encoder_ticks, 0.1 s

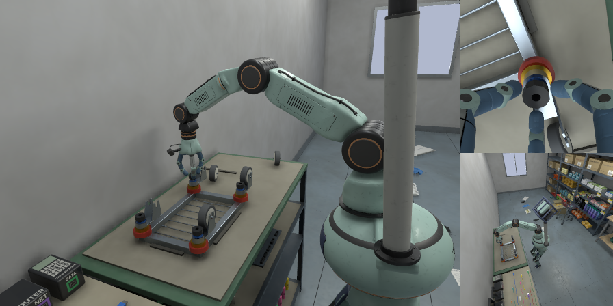R joints 12 50 64 1 60 40, 618 -138 112, 0 0 -100, 60 -80 0, 37, tips 0 -27 147, 23 13 146, -23 13 147. Torso joints 301. Base. Camera 15 852 607, 38 -86 -34, -92 -39 -4
2188,2622,2777,2062,2729,2508,37,0,-27,147,23,13,146,-23,13,147,301,0,0,2048

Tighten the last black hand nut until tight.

2188,2620,2781,2061,2725,2168,37,0,-27,147,23,14,146,-23,13,147,301,0,0,2048
